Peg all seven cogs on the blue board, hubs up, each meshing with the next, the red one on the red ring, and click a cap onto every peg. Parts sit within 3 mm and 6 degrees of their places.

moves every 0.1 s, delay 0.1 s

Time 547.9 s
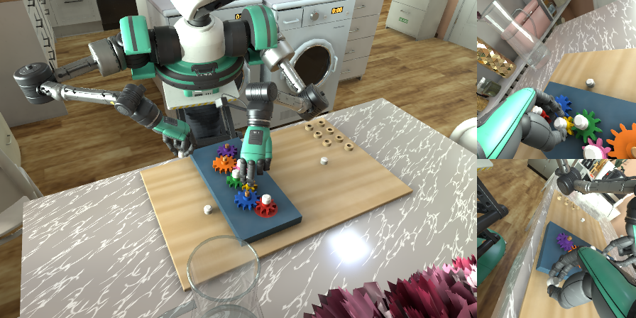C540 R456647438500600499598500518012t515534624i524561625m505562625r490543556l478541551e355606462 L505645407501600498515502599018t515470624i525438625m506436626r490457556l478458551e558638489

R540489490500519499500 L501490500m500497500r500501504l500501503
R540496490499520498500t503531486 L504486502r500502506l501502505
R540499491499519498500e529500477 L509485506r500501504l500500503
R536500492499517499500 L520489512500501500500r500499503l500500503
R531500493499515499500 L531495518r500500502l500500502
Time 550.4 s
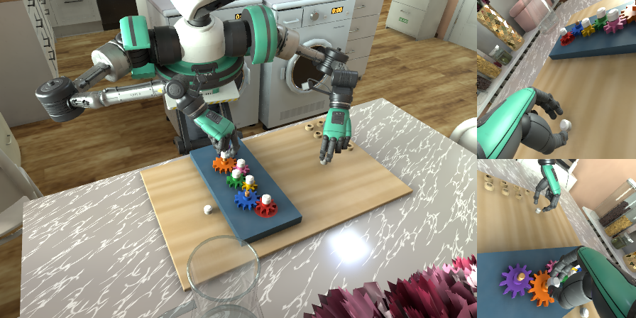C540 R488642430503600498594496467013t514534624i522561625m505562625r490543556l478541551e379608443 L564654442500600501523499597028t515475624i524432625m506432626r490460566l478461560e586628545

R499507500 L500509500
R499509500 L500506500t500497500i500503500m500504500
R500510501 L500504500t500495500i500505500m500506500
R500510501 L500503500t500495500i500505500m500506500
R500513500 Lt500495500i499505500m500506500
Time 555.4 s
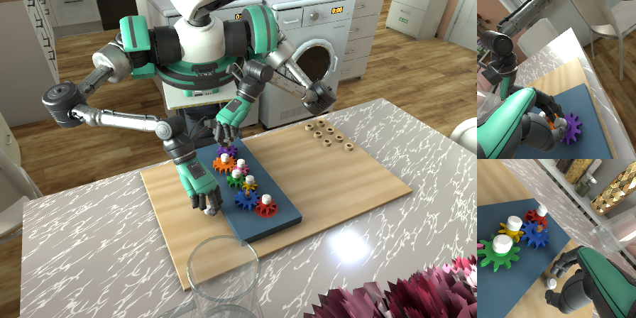C540 R478657393499600500565500424028t515525624i523568625m507568625r490540566l479539559e382612442 L490644445499600498575502566012t515468624i525441625m506440625r490457555l478458551e568641502

R500504500t500504500i500495500m500495500 L500510500
R500502501i500495500m500495500 L500511500
R500501500t499503500i500495500m500495500 L500513501500500499500
Rt499503500i500495500m500495500 L501514500t505469487
Rt500501500i500495500m500494500 L501514500t505469486i496514494
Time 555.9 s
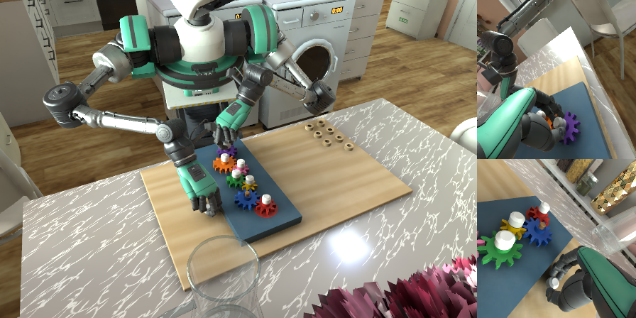C540 R478658393500600499565500424019t515529624i523562625m507563625r490540566l479539559e382613442 L490646445499600497575503566012t514467623i525441625m506440625r490457555l478458551e568642503

R500501499i500499500m500499500 L501512500
Rt501514496i499495498m499495497r500500498l500500499 L500500500
Rt503527490i498489495m499489494r500500497l501500497 L500494500
Rt504533486i497485493m499485492r500500497 L500491500
Rr500500497l501501497 L500491500
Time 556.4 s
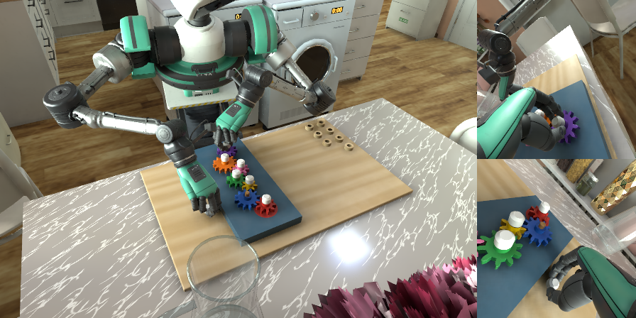C540 R478659393499600500565500424014t515530624i523559625m506560625r490540564l479539558e382613442 L490647445499600498575502566011t516466623i524440625m505441625r490457555l478458551e568643503

Ri498484494m499484493r500500497 L500494500
Rt503531487r500500497l500500498
Rm499484492r500500497l500500498
hold
Ri496486494r500501497l500501498
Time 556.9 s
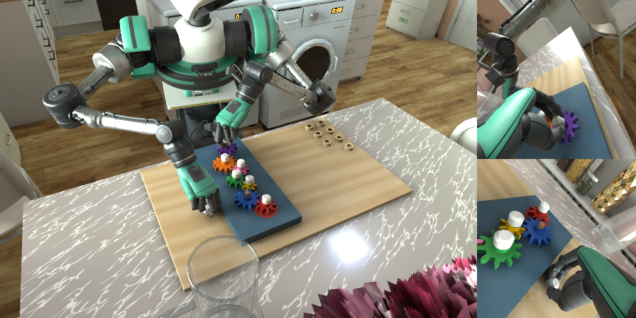C540 R478659392499600499565500424012t515532624i525558625m506560625r490540559l479540554e382613442 L490645445499600498575502566011t516466623i524440625m505441625r490457555l478458551e568642502

hold
L500503501t501485495i499508498m500509497
Ri497485494r499501499l500501499 L500510501t499500500i500501500m500501500
Rt502524491i498489496m500488494 L500512501t500501500i500499500m500499500
Rt502522492i498490496m500489495r500501499l500501499 Lt500501500i499498500m500499500
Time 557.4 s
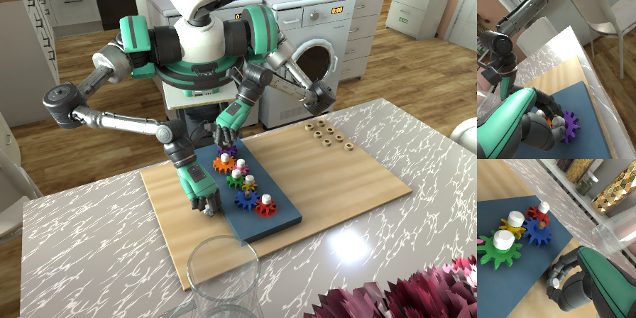C540 R478659392500600499565500424013t515531624i524558625m506560625r490541557l478541551e382613442 L490647445499600498575502566013t515468624i525439625m505440625r490457555l478458551e568642503

Ri497490496r500502499 Lt500501500i499498500m500498500
L500501500t500502500i500498500m500497500
R500498500 L500497500t500506500i500494500m501493500r500502504l500501503
R500496500 L500491500i500493500m501492500r500501503
R500491500 L504481499i500497500m501496500r500502506l501502506
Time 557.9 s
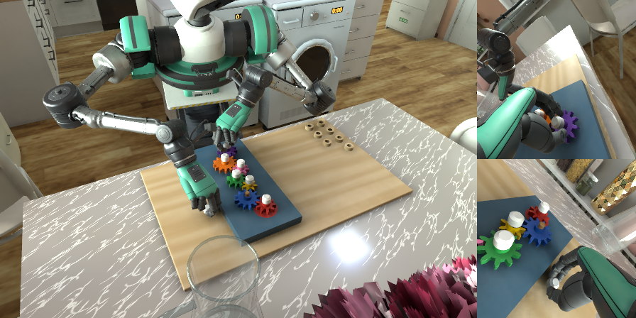C540 R478658392499600500565500424013t515531624i524559625m506560625r490543556l478542551e382613442 L490647445499600498575502566024t515472624i524434625m506434625r490458558l478459552e568643504

R500484500 L510471497500498500500r500501504l500501503
R503478501e502489497 L522468493500496500500t500506501i500495500m500495500l500500503
R508475501e506488495 L536472490501493500500t500511501i500489500m500489500r500500502l500500502
R519474502e516489492 L548481487501491500500t500513500i500487500m500488500r500500502
R533474503499500500500e528491488 L553491486501489500500r500500502
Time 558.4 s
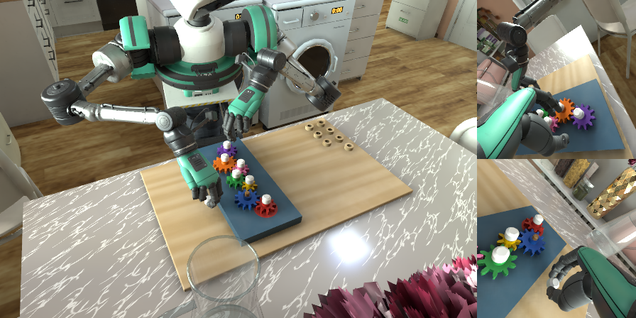C540 R480649393500600499565500424013t515531624i523559625m506560625r490543556l478542551e383609441 L501633442499600498570502572044t515482625i524424625m506423625r490459563l478460558e571637501

R544478505499500499500e537492487 L554497485501489499500r500500502l501500501
R548487506499500499500t501522492e539495489 L554500485501489499500
R541494505 L553499485501490499500
R528500504t501523491i498488495m500488494 L551500487501490499500r500501501l500501501
R515501502t501522493i498489496m500489495 L543500489501491499500
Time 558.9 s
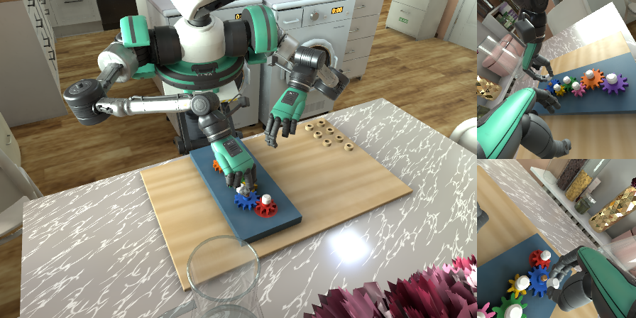C540 R501641395500600498565499424013t515531624i523559625m506560625r490543556l478542551e401606435 L529632434500600500555500584056t515489624i524418625m506418625r490459565l479460559e579632511

R506501501499500499500t501522492 L529500492500494499500
R501500500 L516500495500497499500
hold
L501499500
hold
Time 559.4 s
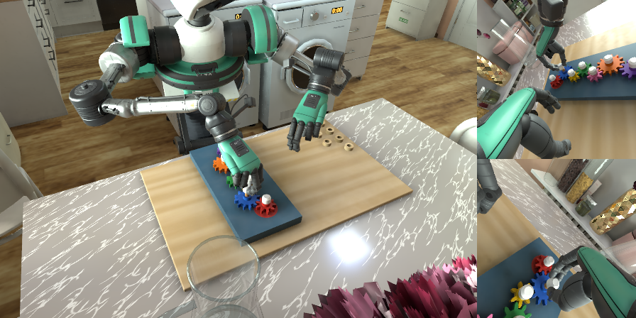C540 R504642395501600498565497424014t514531624i524559625m507560625r490543556l478542551e404606435 L540632431500600501548499588056t515489624i524418625m506418625r490460566l478461560e582630515

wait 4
L499499500
hold
hold
hold
R500502500
R500504500
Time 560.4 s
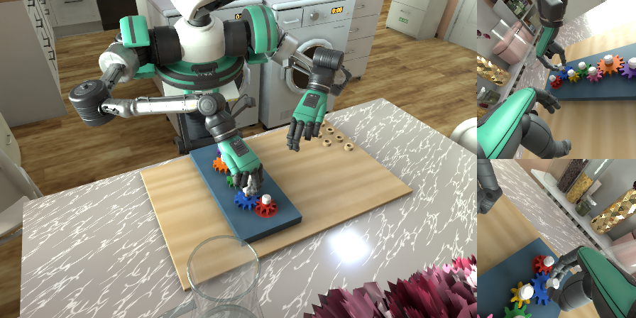C540 R504642395501600498565497424014t514531624i524559625m507560625r490543556l478542551e404606435 L540632431500600501548499588056t515489624i524418625m506418625r490460566l478461560e582630514

R500505500
R500505500
R500507500
R500508500t503522492m499488494
R500510500
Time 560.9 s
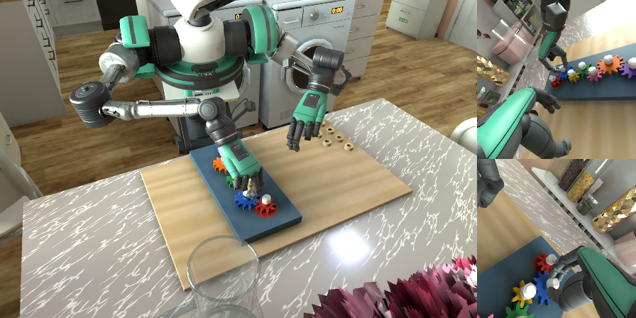C540 R504645395501600498565497424014t514531624i524559625m507560625r490543556l478542551e404607435 L540632431500600501548499588056t515489624i524418625m506418625r490460566l478461560e582630514

R499511501
R499513501t503526490i498488495m499487494
R499515500t503528489i497486495m499486494
Rt504531487i497485494m499484493
hold
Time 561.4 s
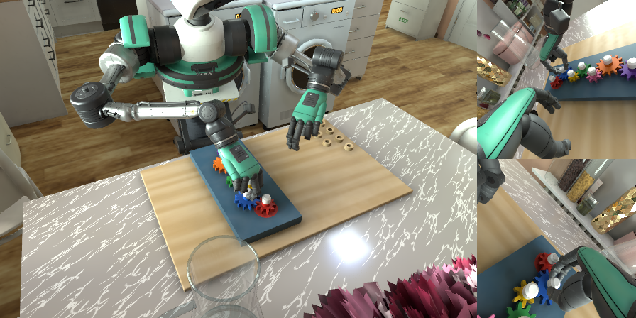C540 R504646395502600497565496424013t515531624i523558625m506560625r490543556l478542551e404609435 L540632431500600500548499588056t515489624i524418625m506418625r490460566l478461560e582630515

R500502499
R499495500i498488495
R499492499
R499491500t502527489i498489496m499485493 L500499500
R499493501t501521492i498492497m499488494
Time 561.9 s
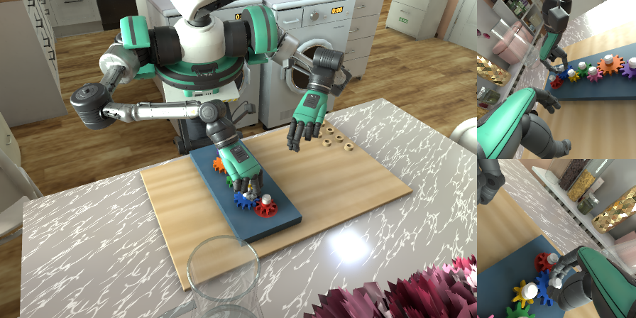C540 R504646395501600498565497424011t516532624i523557624m506560625r490543556l478542551e404609435 L540632431500600501548499588056t515489624i524418625m506418625r490460566l478461560e582630514

hold
hold
R500500500
Rt500520493m500489495
R500503501t500510498i500496499m500494498
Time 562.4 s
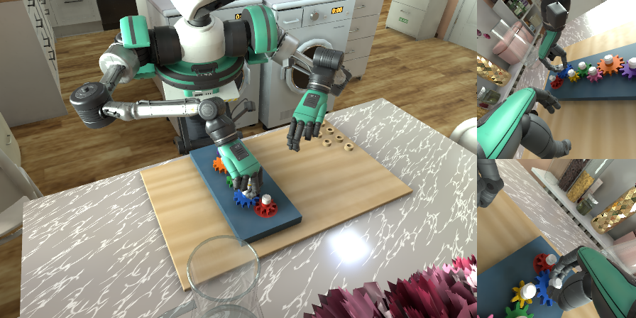C540 R504644395501600498565497424012t516532624i523557625m505560625r490543556l478542551e404608435 L540632431500600501548499588056t515489624i524418625m506418625r490460566l478461560e582630514

R500509501t500499500i500501500m501500500
R500510500m500501500e499500500
Rt500499500i500502500m500502500e499498500
R499500500t500499500i500502500m499502500
R499499501t500497500i500503500m500503500
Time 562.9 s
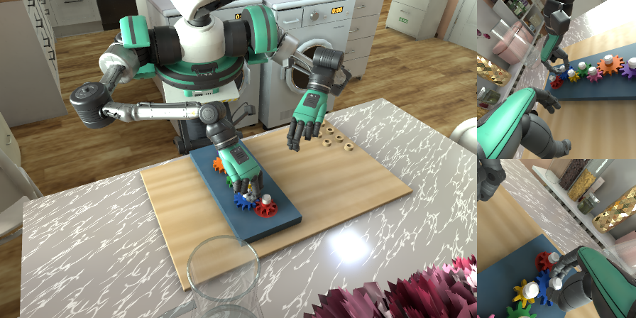C540 R504647395501600497565497424017t516529624i523560625m505562625r490543556l478542551e404608435 L540632431500600501548499588056t515489624i524418625m506418625r490460566l478461560e582630514

R500495500t500495500i500507500m500506500r500499502l500499501
R500489500t500497500i500507500m501505500r500498506l501498505
R499480500r500499504l500498504
R497470500l501498504
R487468501t500494501i500506501m501506500r500498504l500499504
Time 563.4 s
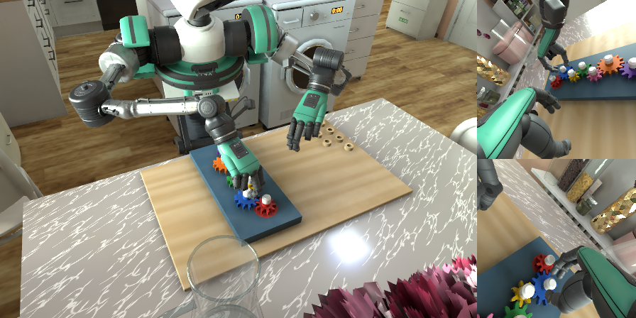C540 R503641395501600498565497424027t515526624i523567625m506568625r490541561l478540555e404607435 L540632431500600501548499588056t515489624i524418625m506418625r490460566l478461560e582630515

R473475503t500489501i500512501m500511500
R459485504501500501500t500487500i500513500m500513500l500501503
R449494504m500508500r500500502e455497511
R444499505501500501500l501500501e451498516
R445500505502500501500r500501501
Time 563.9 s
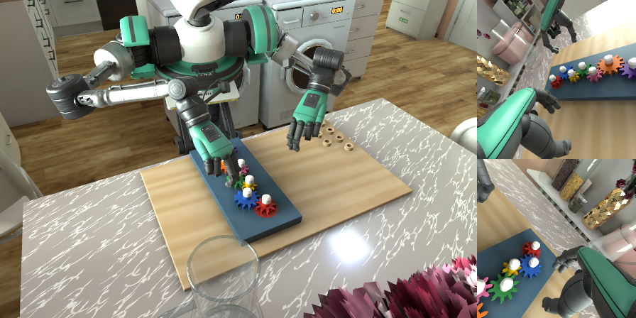C540 R485632397501600498565498424055t515512625i523582625m506582626r490539565l478539560e390603438 L540632431500600501548499588056t515489624i524418625m506418625r490460566l478461560e582630514

R455499504
R469500503
R483501502
hold
hold
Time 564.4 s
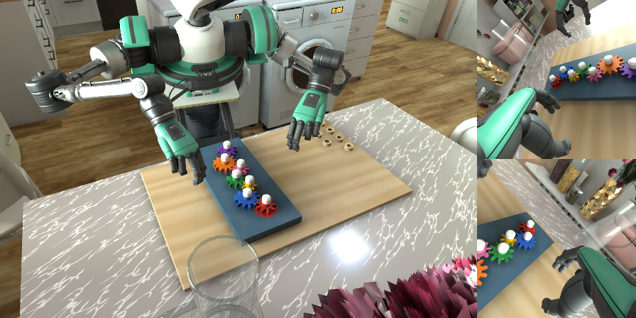C540 R467632398500600499565499424056t515511624i523582625m506582626r490540566l479539560e373603446 L540632431500600501548499588056t515489624i524418625m506418625r490460566l478461560e582630514

hold
hold
hold
hold
hold
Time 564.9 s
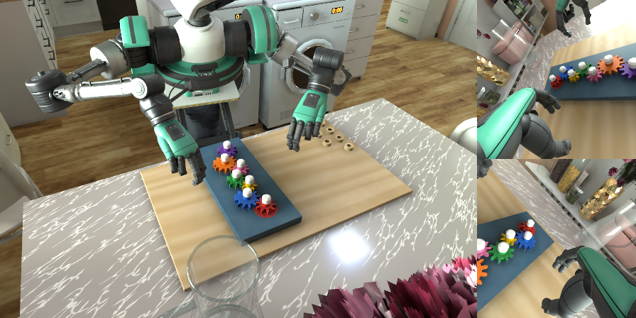C540 R467632398500600499565500424056t515511624i523582625m506582626r490540566l479539560e373603446 L540632431500600501548499588056t515489624i524418625m506418625r490460566l478461560e582630514

hold
hold
hold
hold
hold
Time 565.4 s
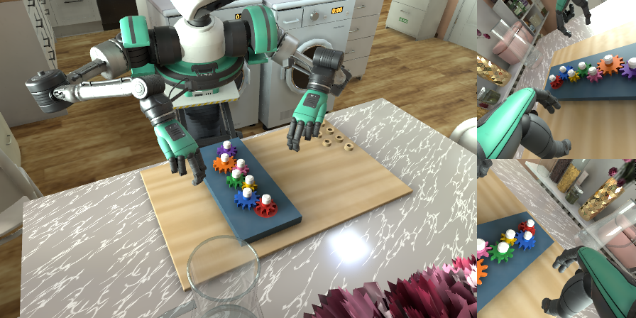C540 R467632398500600499565500424056t515511624i523582625m506582626r490540566l479539560e373603446 L540632431500600501548499588056t515489624i524418625m506418625r490460566l478461560e582630514

done
